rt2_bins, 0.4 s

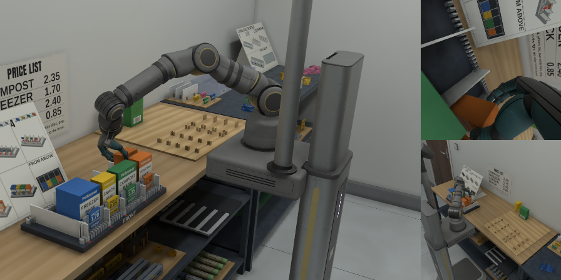R 389 339 130, -33 -49 -80, 94 -11 -32, 48, tips 13 9 105, 17 69 106, 3 69 105. Base. Camera -457 1504 757, 40 -84 -36, -89 -45 6

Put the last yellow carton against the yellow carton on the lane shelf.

0 128 128 132 128 128 128 91 128 128 128 129 128 128 128 128 128 128 128 128
